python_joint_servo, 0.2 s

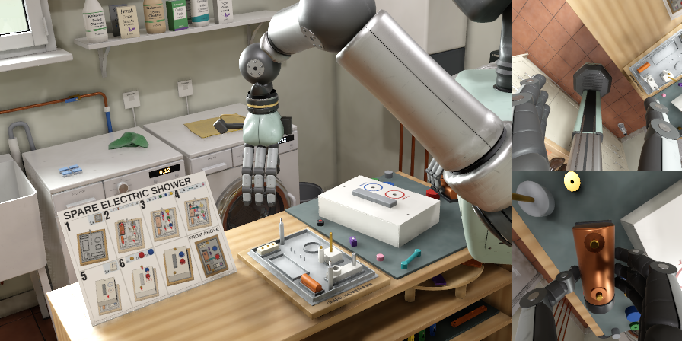R joints 88 116 -115 70 -64 11 19, 85 -787 109, 2 1 -100, 89 45 2, 41, tips 0 -29 144, 23 29 146, 0 29 146, -23 29 146. L joints 138 3 -117 94 -63 46 -89, 484 -28 438, 0 0 -100, 0 -100 0, 126, tips 0 76 145, 23 -74 147, 0 -74 147, -23 -74 147. Torso joints 909. Base. Camera 232 1002 903, 24 -89 -38, -97 -23 -6
right.servo_j([1.532, 2.026, -2.011, 1.214, -1.112, 0.197, 0.331])
right.gripper.move(0.041)
right.move_thumb(0.000, -0.029, 0.144)
right.move_index(0.023, 0.029, 0.146)
right.move_middle(0.000, 0.029, 0.146)
right.move_ring(-0.023, 0.029, 0.146)
left.servo_j([2.405, 0.059, -2.036, 1.643, -1.099, 0.802, -1.561])
left.gripper.move(0.126)
left.move_thumb(0.000, 0.076, 0.145)
left.move_index(0.023, -0.074, 0.147)
left.move_middle(0.000, -0.074, 0.147)
left.move_ring(-0.023, -0.074, 0.147)
torso.move(0.909)
base.move(0.000, 0.000, 0.000)

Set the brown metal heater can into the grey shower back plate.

right.servo_j([1.453, 2.071, -1.820, 1.415, -1.216, 0.129, 0.435])
right.gripper.move(0.026)
right.move_thumb(0.000, 0.001, 0.132)
right.move_index(0.023, 0.012, 0.141)
right.move_middle(0.000, 0.012, 0.141)
right.move_ring(-0.023, 0.012, 0.141)
left.servo_j([2.404, 0.057, -2.038, 1.638, -1.100, 0.804, -1.565])
